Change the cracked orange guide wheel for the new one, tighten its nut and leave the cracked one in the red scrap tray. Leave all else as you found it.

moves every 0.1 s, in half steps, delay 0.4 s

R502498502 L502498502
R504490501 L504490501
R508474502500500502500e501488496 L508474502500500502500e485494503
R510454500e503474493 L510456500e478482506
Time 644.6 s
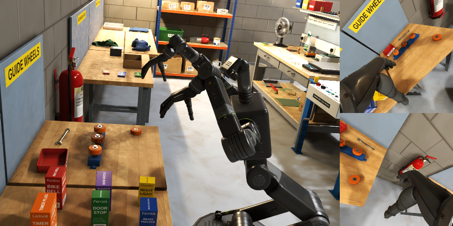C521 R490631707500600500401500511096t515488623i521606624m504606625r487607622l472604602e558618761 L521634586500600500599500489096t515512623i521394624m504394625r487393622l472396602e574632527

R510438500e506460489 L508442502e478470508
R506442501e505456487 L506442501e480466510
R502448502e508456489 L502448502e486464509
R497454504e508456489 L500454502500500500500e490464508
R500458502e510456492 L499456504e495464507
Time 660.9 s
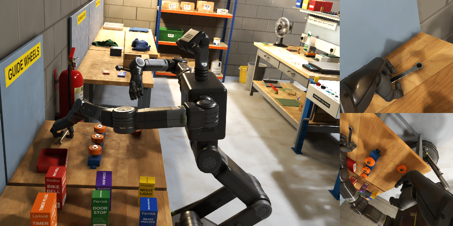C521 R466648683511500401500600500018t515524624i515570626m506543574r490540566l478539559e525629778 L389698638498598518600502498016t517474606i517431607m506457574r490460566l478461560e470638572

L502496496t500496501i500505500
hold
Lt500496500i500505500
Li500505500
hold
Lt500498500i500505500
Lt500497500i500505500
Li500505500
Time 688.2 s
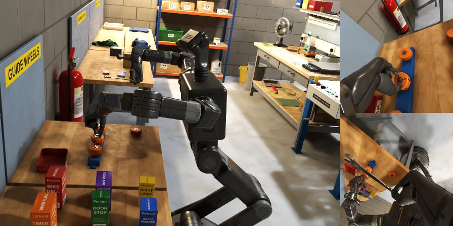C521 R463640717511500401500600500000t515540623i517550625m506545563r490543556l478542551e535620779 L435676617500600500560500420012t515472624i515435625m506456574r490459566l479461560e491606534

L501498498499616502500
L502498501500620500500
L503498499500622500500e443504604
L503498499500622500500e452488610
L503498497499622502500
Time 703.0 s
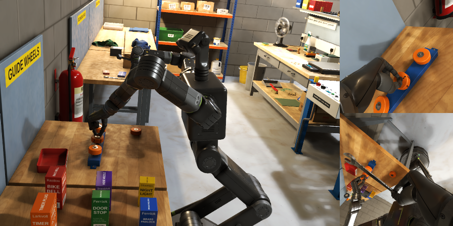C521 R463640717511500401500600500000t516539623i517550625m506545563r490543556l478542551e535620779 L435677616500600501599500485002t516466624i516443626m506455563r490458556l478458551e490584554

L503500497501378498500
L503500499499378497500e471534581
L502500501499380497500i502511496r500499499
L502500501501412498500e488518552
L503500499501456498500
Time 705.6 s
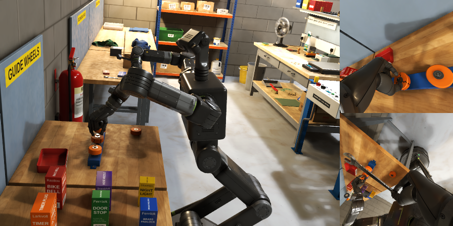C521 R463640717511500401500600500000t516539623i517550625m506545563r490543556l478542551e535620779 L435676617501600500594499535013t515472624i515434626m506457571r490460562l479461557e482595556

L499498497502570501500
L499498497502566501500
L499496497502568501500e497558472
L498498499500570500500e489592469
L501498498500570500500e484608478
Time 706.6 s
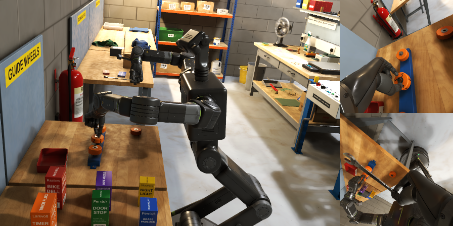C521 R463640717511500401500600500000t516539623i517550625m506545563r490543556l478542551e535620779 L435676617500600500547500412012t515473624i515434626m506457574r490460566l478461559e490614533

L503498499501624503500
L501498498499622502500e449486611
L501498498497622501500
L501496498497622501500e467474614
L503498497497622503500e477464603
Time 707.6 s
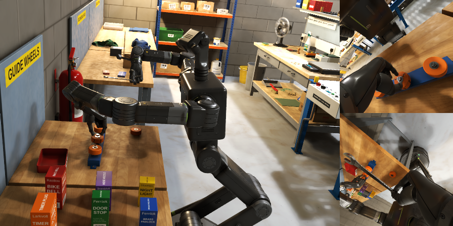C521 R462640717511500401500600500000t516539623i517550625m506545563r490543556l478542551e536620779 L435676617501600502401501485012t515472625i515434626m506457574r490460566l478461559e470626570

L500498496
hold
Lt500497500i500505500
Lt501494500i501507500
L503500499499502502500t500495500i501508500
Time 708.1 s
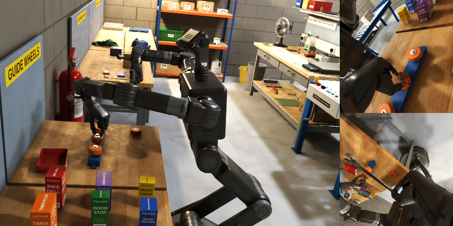C521 R463640717511500401500600500000t516539623i517550625m506545563r490543556l478542551e535620779 L435676617500600500413500549012t515472624i515434626m506457574r490460566l478461559e469616581

L503500499499504502500t500495500i501508500
L501502498t500495500i500502499
L501500498502504501500t500495500
Lt500499500i500503499
L501500498500502500500t500496499i501511498
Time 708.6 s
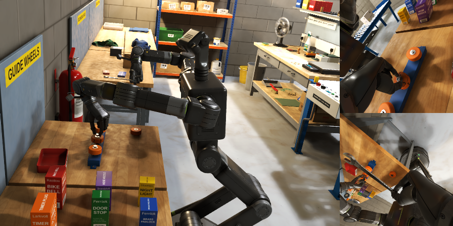C521 R463640717511500401500600500000t516539623i517550625m506545563r490543556l478542551e535620779 L435676616500600500413500549005t515468625i516439626m506457574r490460566l478461559e469616581

L501500498500496500500t501492497i503516496m500500497r500500497l501499498
L503500499500460500500t501489496i503518494
L501498498502416501500m500500497l501499497e501512472
L499500497502386501500m500500497r500500497
L499498497502378501500m500500497l500500498e509504430
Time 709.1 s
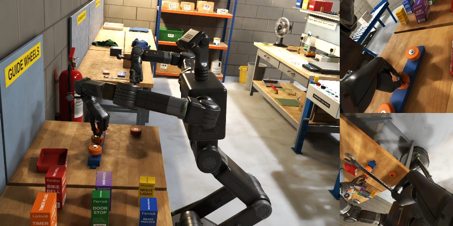C521 R463640717511500401500600500000t516539623i517550625m506545563r490543556l478542551e535620779 L435676616500600500415500552002t515465625i515440627m506456574r490460566l478461559e469616581

L500498500503376499500i503516495m500500497r500500497l500500498
L498498499503376499500e526490400
L498498499503376499500m500500497r500500497l500499498
L499498497502376501500e545494387
L499498497502374501500
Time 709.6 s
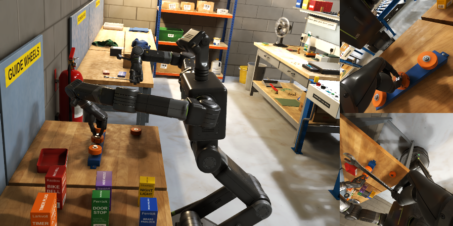C521 R463640717511500401500600500000t516539623i517550625m506545563r490543556l478542551e535620779 L435677616499600500401499489000t514464624i516442626m507456569r490460561l479460556e470618572

L499498497502376501500m500500497r500499498l500499498e559472406
L499498497502380501500
Re500500500 L499498497502388501500e552426457
L499498497504396502500t502489496m500499499r499499499l500500499
L501500498502406501500e533376534
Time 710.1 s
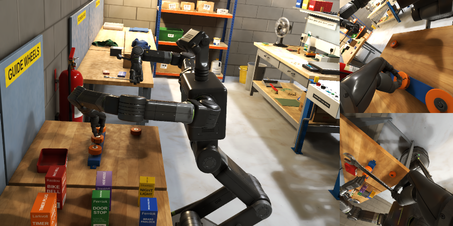C521 R463640717511500401500600500000t516539623i517550625m506545563r490543556l478542551e535620779 L435677616500600499458499409001t515465624i517442627m507456566r490460558l479459553e479616547

L500500500502412501500
L500498496500428500500i501513495r500498499e522364608
L502498495500448500500e517414582
L502500495500462500500e508462543
L502500495502466501500e504482521
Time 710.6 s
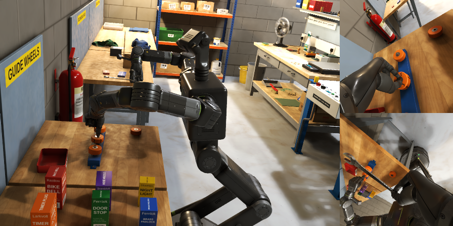C521 R463640717511500401500600500000t516539623i517550625m506545563r490543556l478542551e535620779 L435677617500600500546500411002t515466624i517443626m507455563r490458556l478458551e490597540

L502500496500466500500
L501498498500464500500e494514489
L501498498500466500500e489528475
L500500496502456501500e485536474
L502500496500428500500
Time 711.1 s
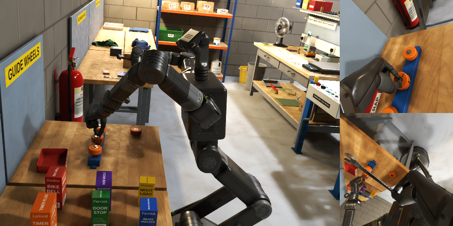C521 R463640717511500401500600500000t516539623i517550625m506545563r490543556l478542551e535620779 L435677616500600500580500440002t515466624i516443626m507455563r490457555l478458551e494578556

L501498498500402500500e462536523
L500498500500386500500e451538542
L501498498502380501500
L501498498500378500500e448538578
L501498498501378498500
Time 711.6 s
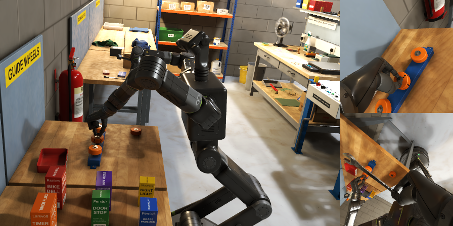C521 R463640716511500401500600500000t516539623i517550625m506545563r490543556l478542551e535620779 L435677616500600500596500473002t516466624i516443626m507455563r490457555l478458551e491583553

L501500498501378498500
L501498498501376498500
L502500501501376498500
L502498501501388498500
L502498501500428500500
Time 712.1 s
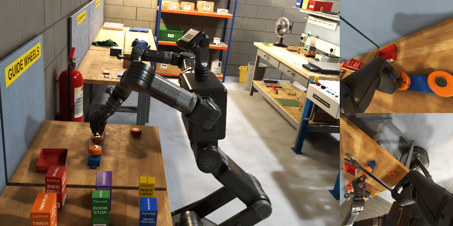C521 R463640717511500401500600500000t516539623i517550625m506545563r490543556l478542551e535620779 L435677616499600501575500566002t515466624i516444626m507455563r490457555l478458551e480592567

hold
hold
Lt504487497
Li502512496
Lt502494498i501506498
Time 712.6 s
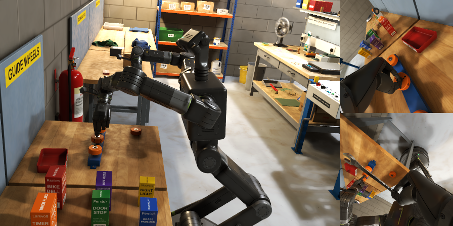C521 R462640717511500401500600500000t516539623i517550625m506545563r490543556l478542551e535620779 L435676616499600500494500600002t514466624i516443626m507455563r490457555l478458551e473601581

L500498500t499501500i500501500
L501496498t499502500i500500499
L501494498t499503500i500499500
L501494498500528500500t500503500
L501496498500572500500t500504500i500498500e513472475
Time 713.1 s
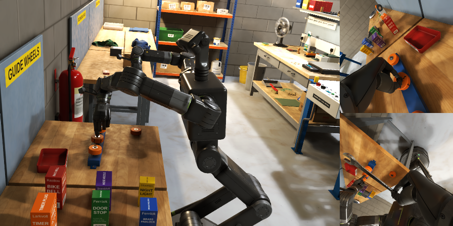C521 R463640717511500401500600500000t516539623i517550625m506545563r490543556l478542551e535620779 L435676616499600500491500600002t515466624i516442626m507455563r490457555l478458551e473601581

L503498497500606500500t500505500i499492499m500499503r500501502l500501501
L503498497500620500500t501503500i499492498m500500505r500502506l501502505e520480424
L503498497500620500500t501501500i499494499m500501508r500502505l500501504
L501498498500620500500i500499500m500501505r500502507l501502504
L503498499499620502500l501501504
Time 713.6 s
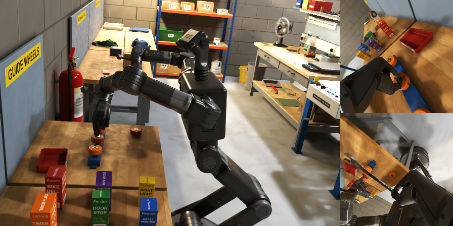C521 R462640717511500401500600500000t516539623i517550625m506545563r490543556l478542551e535620779 L434676616499600500511500599007t514470624i516440627m507455563r490457555l478458551e474599579

L503498499499620502500i500502500m499500502r500501504l501501504e540508399
L503498499500618500500
L501496498500616500500m500500502r500500502e544520410
L500498496502604501500m500500502
L500498496502588501500m500500502e528510456
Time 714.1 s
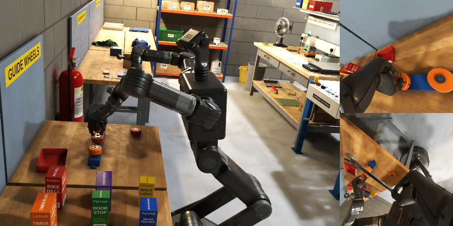C521 R463640717511500401500600500000t516539623i517550625m506545563r490543556l478542551e535620779 L435676616500600500590500543013t515472624i515433625m507456570r490460563l479461556e481596557

L499500497500574500500m500500502
L498498499500570500500
L499498497500568500500e499556471
L499498497502568501500e494586469
L500498496502570501500e489602475
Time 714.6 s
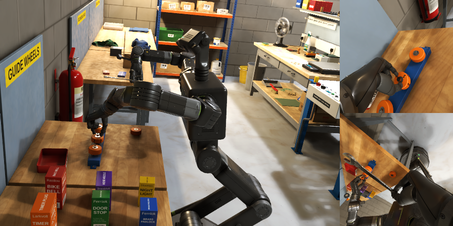C521 R463640717511500401500600500000t516539623i517550625m506545563r490543556l478542551e535620779 L435676616500600500589500454012t515472624i515434625m506456573r490460566l479461559e490600538

L502498496500576500500e480602496
L501500498499590502500e468610519
L501498498499602502500
L503500499500614500500
L503496499500618500500
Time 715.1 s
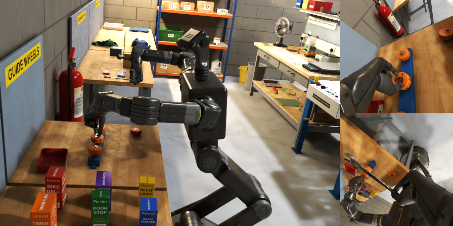C521 R463640717511500401500600500000t516539623i517550625m506545563r490543556l478542551e535620779 L435676616500600500550500413012t515472624i515434625m506456574r490460566l479461559e490614532

L503498499499622502500
L501498498499622502500e448488608
L503498499499624502500
L501498498497622501500e463470615
L503500499497622503500e472454608
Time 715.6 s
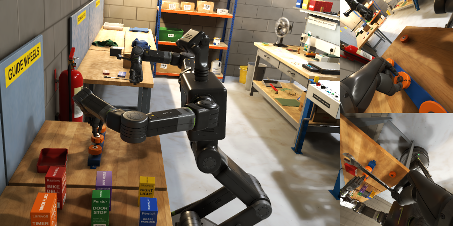C521 R462640717511500401500600500000t516539623i517550625m506545563r490543556l478542551e535620779 L435676616500600500467500406012t515472624i515434625m506456574r490460566l479461559e480631543

L502496496497622503500e483436598
L502494496497622503500e493428585
L500496496497612503500e500436565
L500498496497572501500
hold
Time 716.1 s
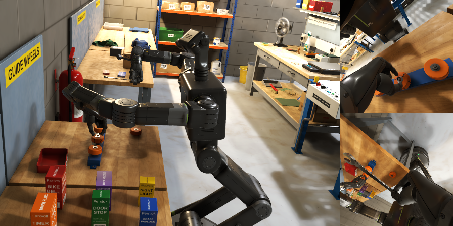C521 R462640717511500401500600500000t516539623i517550625m506545563r490543556l478542551e535620779 L435676617500600502402501479012t515472624i515434625m506456574r490460566l479461559e470627569

hold
hold
hold
Lt500495500i500505500
L503500499499502502500
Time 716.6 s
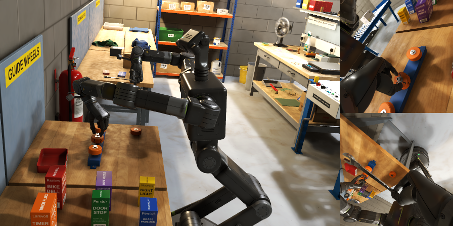C521 R463640717511500401500600500000t516539623i517550625m506545563r490543556l478542551e535620779 L435676616500600500413500550012t515472624i515434625m506456574r490460566l479461559e469616581

L503500499
L503500499t500496500i501505500
L503500499t500496500i501505500
L503500499502502501500t500496500i500501500
L503500499t500496500
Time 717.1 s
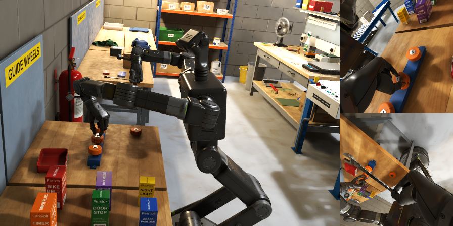C521 R463640717511500401500600500000t516539623i517550625m506545563r490543556l478542551e535620779 L435676616500600500414500550006t515468624i515438625m506456574r490460566l479461559e469616581

L503500499500494500500t500497499i500505498r500500499
L503500499500454500500t501494498i502511497m500500498r500500498l500500499e498508495
L503498499500412500500t501490496i502514496m500500497r500500497l501500497
L502498496502384501500t501489496r500500497e504510447
L502498496503380499500m500500497r500500497
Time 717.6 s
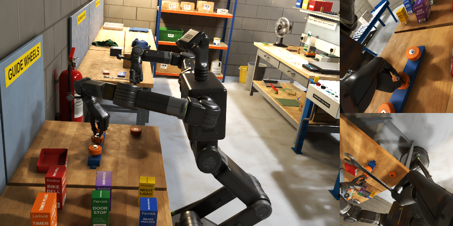C521 R463640717511500401500600500000t516539623i517550625m506545563r490543556l478542551e535620779 L435676617499600500414499551002t515465625i515439626m506456574r490460566l479461559e469616581

L501498498503380499500m500500497r500500497l500500497e520496410
L501498498502378501500m500500497r500500497
L501498498502376501500m500500497r500500497e539480391
L501498498502376501500t501490497m500500497r500500497l500499498
L501498498502378501500e554470401
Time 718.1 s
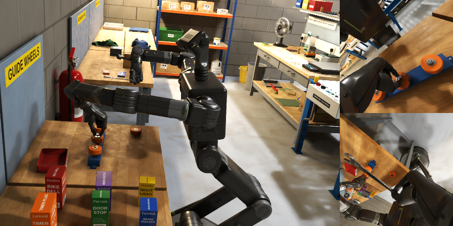C521 R463640717511500401500600500000t516539623i517550625m506545563r490543556l478542551e535620779 L435677616499600500403499475001t515464624i516441626m506456571r490460562l479461556e470618572

L501498498502378501500m500500497r500499498l500499498e560458413
Re500502500 L501498498502380501500e558434438
L503498499502386501500
L503498499501410503500m500499498r499499499l500499499e537406505
L503498499504436502500
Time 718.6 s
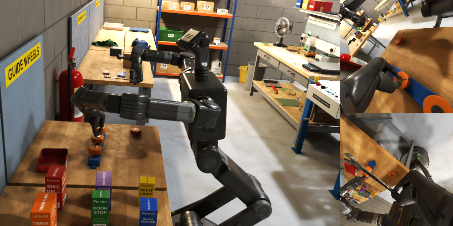C521 R463640717511500401500600500000t516539623i517550625m506545563r490543556l478542551e535620779 L435677616500600499472499404001t515465624i516442626m507456566r491460558l479460553e480614547

L500498500502454501500
L500498500500460500500i502511496m500500499r500499499l500499500
L501498498500460500500
L501498498500460500500e512432567
L502498496500462500500e509454550
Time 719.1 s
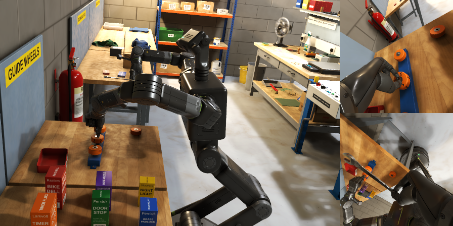C521 R463640717511500401500600500000t516539623i517550625m506545563r490543556l478542551e535620779 L435677617500600500546500411002t514465624i516442626m507455563r490459557l478459551e490595541

L502500496500466500500e505474528
L502498496500468500500e503486519
Rt503529486 L501500498500470500500e501488518
L501498498500470500500
L501498498502470501500e495514487
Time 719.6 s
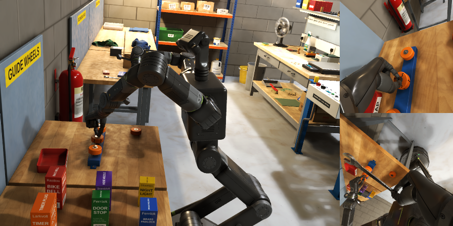C521 R463640717511500401500600500000t516539623i517550625m506545563r490543556l478542551e535621779 L435676616500600500572500431002t514465624i516442625m507455563r490458556l478458551e493580554

L501500498502468501500e491526476
L501498498502466501500t503489496r500499499e489530475
L501498498500446500500e482528492
L500498500500416500500e466538507
L500498500500394500500e454542530
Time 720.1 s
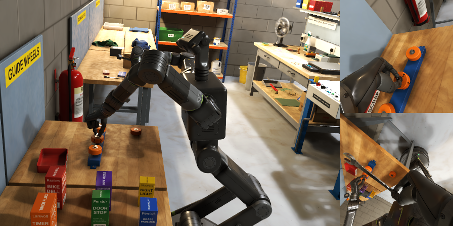C521 R463640717511500401500600500000t516539623i517549625m506545563r490543556l478542551e535620779 L435677616499600500587500451002t514465624i516442625m507455563r490458556l478458551e493578556

L501498498502384501500
L501498498502380501500e453524582
L500498500500378500500e448546573
L500500500501376498500
L501500498501376498500
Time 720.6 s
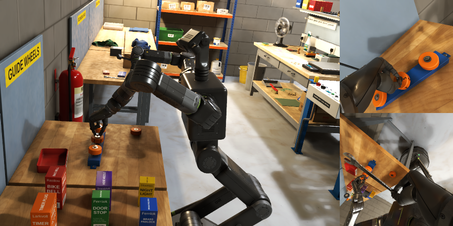C521 R463640717511500401500600500000t516539623i517549625m506545563r490543556l478542551e535620779 L435676616499600500599501512002t515465624i516442625m507455563r490457556l478458551e487587554

L503498499501378498500
L503498499501378498500e479528574
L503498499501406498500
L500494500500450500500
L501492498
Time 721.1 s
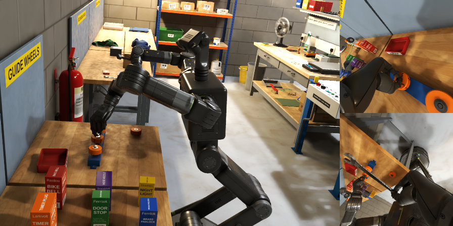C521 R463640717511500401500600500000t516539623i517549625m506545563r490543556l478542551e535620779 L435676616499600500542500591002t515465624i516442625m507455563r490457556l478458551e476596571

L501488498
L503488499
hold
hold
hold
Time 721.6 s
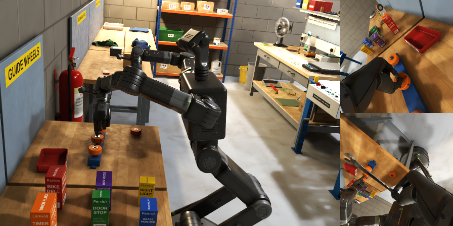C521 R463640717511500401500600500000t516539623i517549625m506545563r490543556l478542551e535620779 L435676616499600500490500600002t516465624i516442625m507455563r490457556l478458551e473601581

L501496494
L502494486500502500500
L506490466500506500500
L508490447500510500500
L510492423500512500500
L511496411500512500500
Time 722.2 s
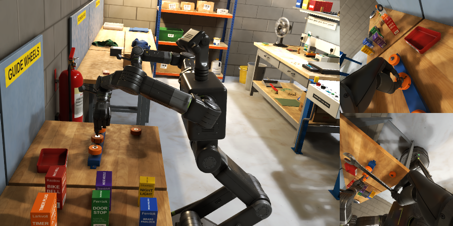C521 R463640717511500401500600500000t516539623i517549625m506545563r490543556l478542551e535620779 L435675616499600500491500600002t516465624i516442625m507455563r490457556l478458551e474600581

L513500410500512500500e527484424
L512504418500512500500e527486433
L509508439500510500500
L506512461500508500500
L504512482
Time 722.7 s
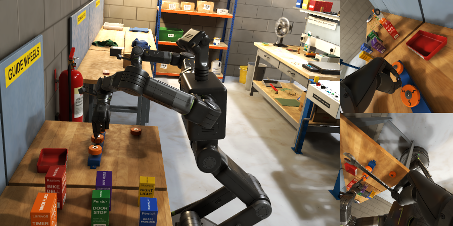C521 R463640717511500401500600500000t516539623i517549625m506545563r490543556l478542551e535620779 L436673603499600500498500600002t516465624i516442625m507455563r490457556l478458551e477597568

L501508492
hold
hold
hold
L502498496
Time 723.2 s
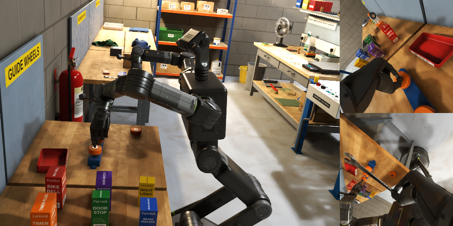C521 R463640717511500401500600500000t516539623i517549625m506545563r490543556l478542551e535620779 L438676590499600500506500600002t516465624i516442625m507455563r490457556l478458551e481596556

hold
L502500496
hold
L503500499
hold
hold
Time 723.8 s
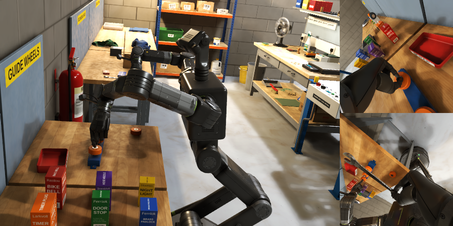C521 R463640717511500401500600500000t516539623i517549625m506545563r490543556l478542551e535620779 L438676589500600500506500600002t516465624i516442625m507455563r490457556l478458551e481596556

hold
hold
L501500498
hold
hold
L503502499t500491498i501508498
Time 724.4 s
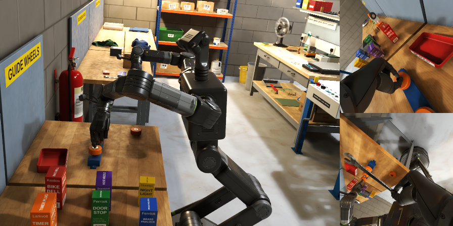C521 R463640717511500401500600500000t516539623i517549625m506545563r490543556l478542551e535620779 L438676589499600500506500600002t516465624i516442625m507455563r490457556l478458551e481596556

Lt500497499i500503499
Lt500501500i500499500
Lt500502500i500499500
L501494498t500502500i500498500
L502484501t500502500i500498500
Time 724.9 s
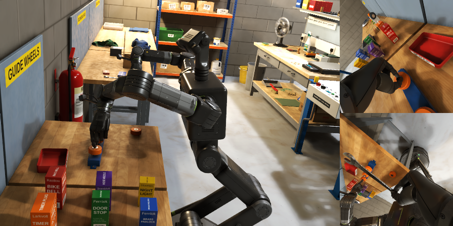C521 R463640717511500401500600500000t516539623i517549625m506545563r490543556l478542551e535620779 L438676589499600500506500600002t516465624i516442626m507455563r490457556l478458551e481596556

L500474509t500506500i499494500m500500502r500501501l500501501
L500472520t500511500i499489500r500501502l500500503
L498478540t500516501i500484500m500501507r500501505l500501504
L494488559t500519501i500482500m500503506r500501504l501503504
L493494571t500517500i500483500m500501508r500501507l501502505e478502565
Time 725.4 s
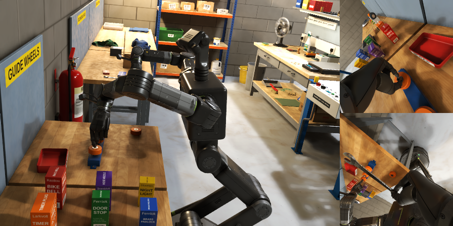C521 R463640717511500401500600500000t516539623i517549625m506545563r490543556l478542551e535620779 L438675589500600500506500600006t515468624i516439626m507455563r490457556l478458551e481596556

L494496574e482500566
L494496574m499499504r500501505
L495498570r500500502l500500502
L496504555
L497512538
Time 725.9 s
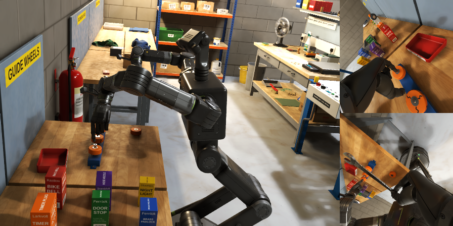C521 R463640717511500401500600500000t516539623i517549625m506545563r490543556l478542551e535620779 L437671602500600500506500600039t515490625i515415626m507457571r490459563l478461557e479595565

L499520517
L500526504
L501530498
L503530499
L503526499
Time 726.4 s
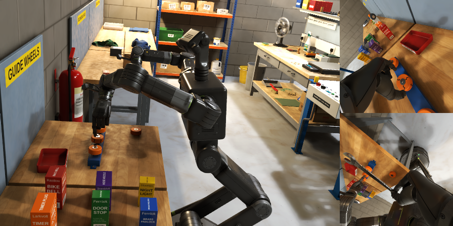C521 R463640717511500401500600500000t516539623i517549625m506545563r490543556l478542551e535620779 L435673616500600500506500600045t515494624i515413626m506456574r490460566l478461560e475597578

L503520499
L501510498
hold
hold
hold
